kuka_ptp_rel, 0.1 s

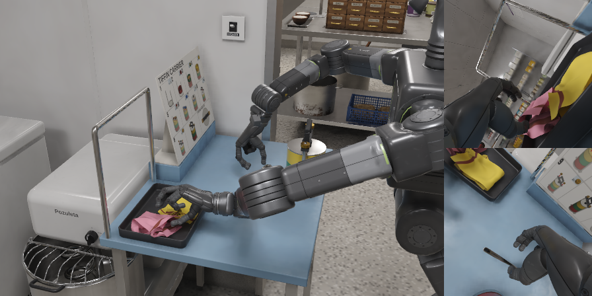R joints 79 50 -98 102 -114 67 -121, 445 -220 902, -37 0 -93, 93 -1 -37, 39, tips 14 20 124, 24 74 125, 6 74 125, -10 41 66, -22 39 59. L joints 70 17 -119 78 -20 -80 104, 614 108 892, 73 33 -60, -68 22 -70, 49, tips 14 -15 124, 23 -78 125, 6 -79 125, -10 -41 66, -21 -39 60. Torso joints 368. Base. Camera 160 1109 1642, 26 -85 -45, -96 -29 0

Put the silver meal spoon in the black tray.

L: PTP_REL {A1 0.96, A2 2.08, A3 0.06, A4 3.82, A5 0.36, A6 0.14, A7 -0.85}
L: GRIP(49.3)
